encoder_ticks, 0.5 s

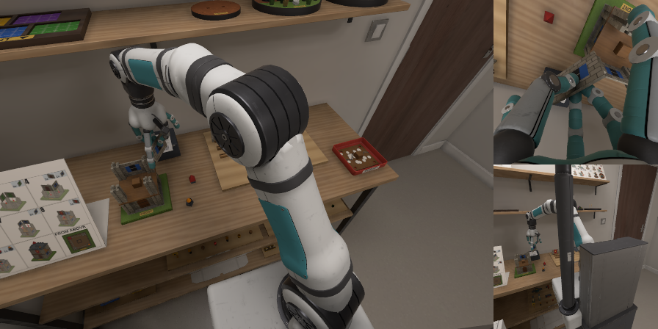R joints -26 25 81 2 70 -35, 597 278 221, 5 6 -100, 49 87 8, 3, tips 0 -7 146, 90 -29 145, 6 8 147, -6 8 147, -89 -29 145. Torso joints 624. Base. Head -18 49. Camera 16 165 716, 62 -20 -76, -30 -95 0
1747,2331,2967,2073,2846,1652,3,0,-7,146,90,-29,145,6,8,147,-6,8,147,-89,-29,145,624,0,0,2048,1847,2610

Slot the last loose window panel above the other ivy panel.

1650,2386,2857,2092,2908,1477,0,0,4,140,89,-28,145,0,-1,141,0,0,141,-89,-29,145,624,0,0,2048,1848,2609
